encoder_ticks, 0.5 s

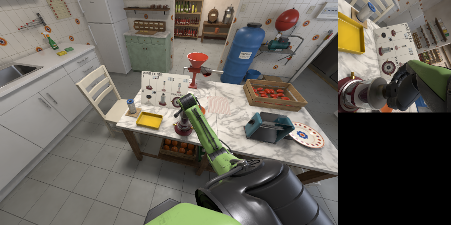R joints 18 25 107 -86 -7, 549 -369 1024, 0 -47 -88, 100 -3 1, 35, tips 15 23 124, 24 73 125, 6 72 125, -10 40 59. Torso joints 812. Base. Camera 122 -36 1566, 61 -30 -74, -44 -90 0
2249,2329,3266,1071,1970,35,15,23,124,24,73,125,6,72,125,-10,40,59,812,0,0,2048

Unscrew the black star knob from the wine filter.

2137,2347,3329,1266,1728,36,15,21,124,23,75,125,6,73,125,-10,41,59,812,0,0,2048
